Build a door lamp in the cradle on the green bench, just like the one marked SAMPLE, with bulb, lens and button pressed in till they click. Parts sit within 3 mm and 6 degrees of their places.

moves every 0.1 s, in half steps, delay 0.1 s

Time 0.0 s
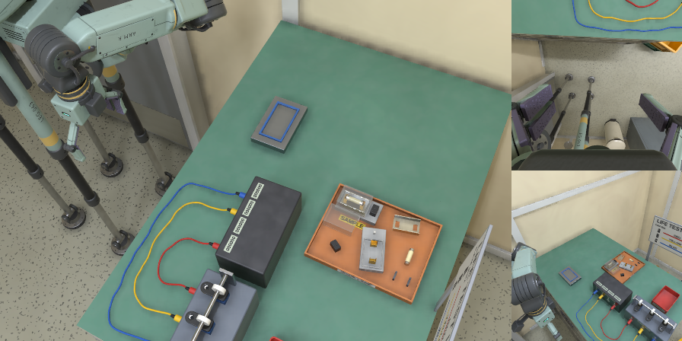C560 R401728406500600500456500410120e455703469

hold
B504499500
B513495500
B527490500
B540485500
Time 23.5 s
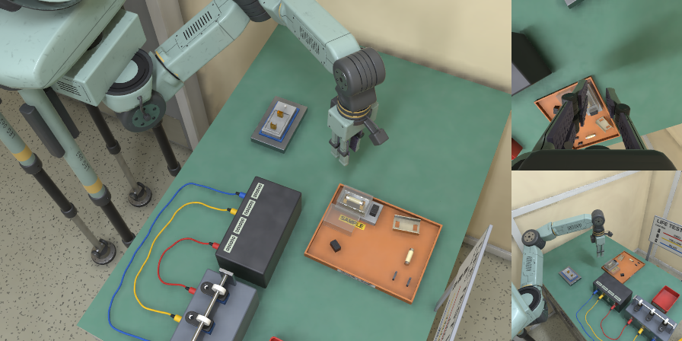C560 R530747399499600500577500564027e486706474

R541498450499464498500
R542498452499466498495
R541498450499466498500
R542500452499466498494
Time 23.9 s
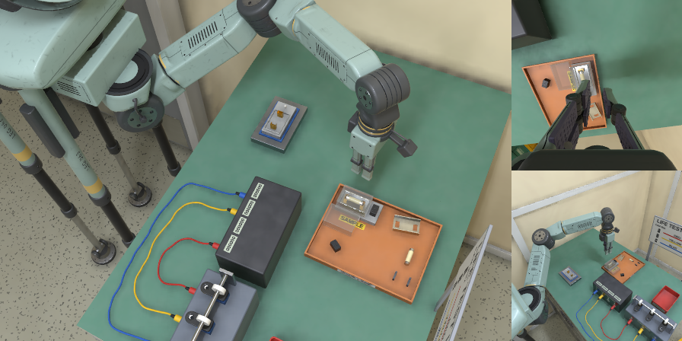C560 R539747388500600500558500582019e490705461

R541500450500466500500
R541502450500466500500
R539508450499466498500
R539516450499468498500
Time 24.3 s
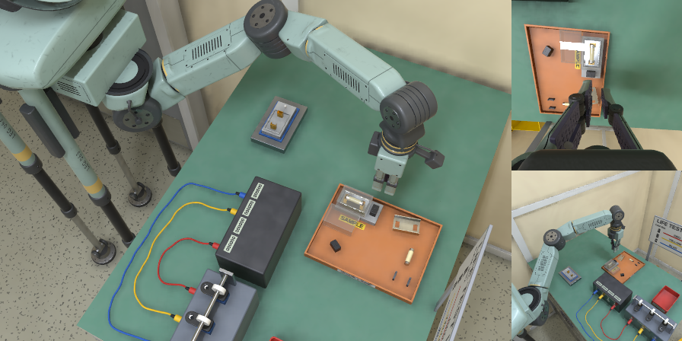C560 R548747378499600500535500594014e493707446

R535524458499480498500
R532530463499490498500
R525534473
R519538480
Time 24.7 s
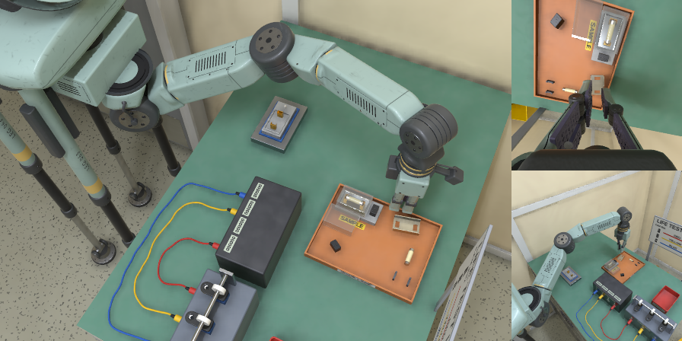C560 R555753370499600500525500597014e495711435

R514538485
R513534488
R510528491
R508524491
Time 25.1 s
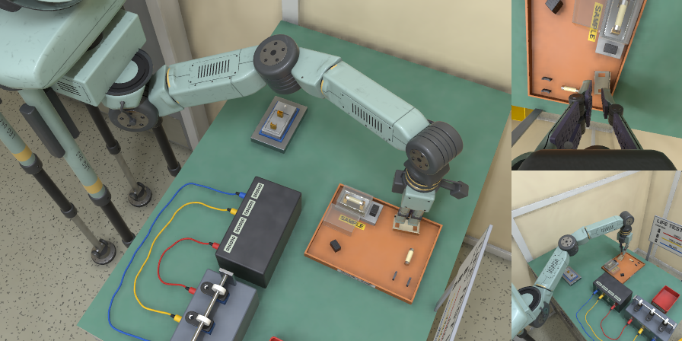C560 R557760368500600500526500597014e496715432

R506518494
R505516496
R503510497
R502506499
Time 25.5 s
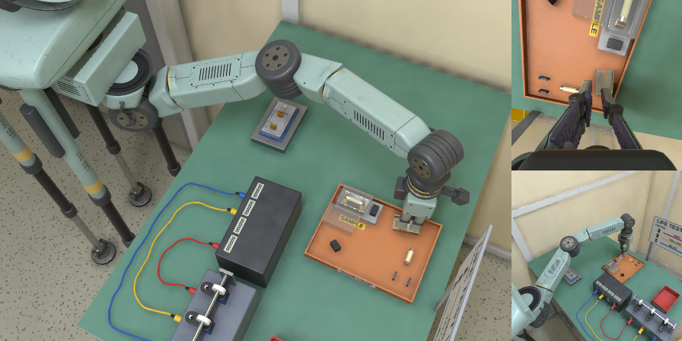C560 R558763367500600500526500597014e497717431

R500502500
R500502500
hold
hold
R500504500
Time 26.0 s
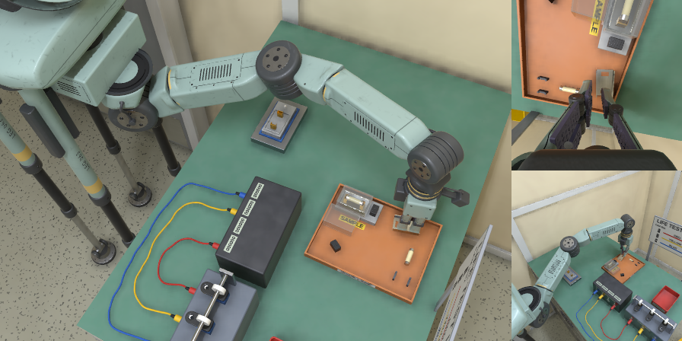C560 R558764366500600500526500597014e497717431

R500510500
R500518500
R500524500
R500528500
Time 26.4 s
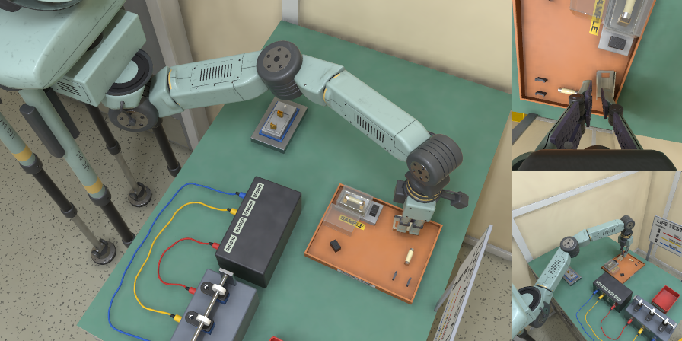C560 R558767366500600500526500597014e497718432

R500528500
R500528500
R500528500
R500522500
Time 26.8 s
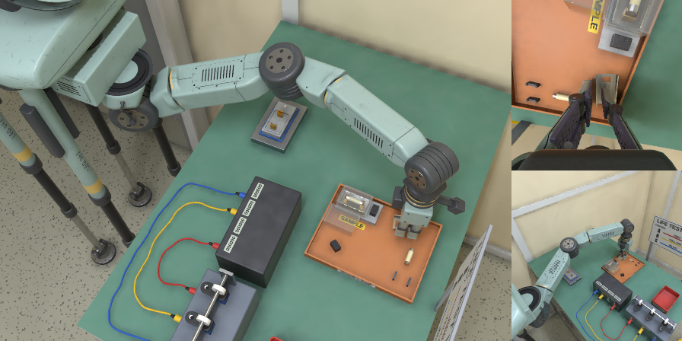C560 R558774366500600500526500597014e498721433

R500514500
hold
R500502500
R500500500500500500486
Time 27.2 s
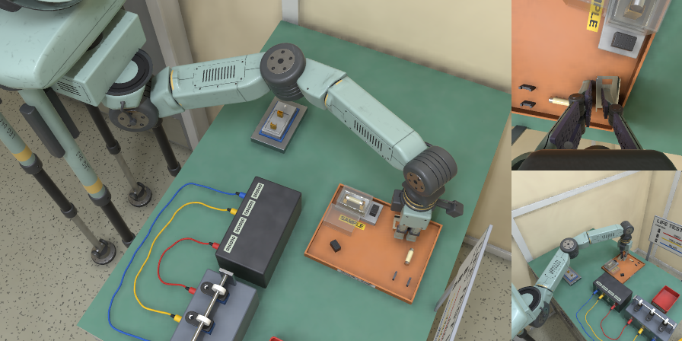C560 R558775366500600500526500597014e499722434

hold
hold
hold
hold
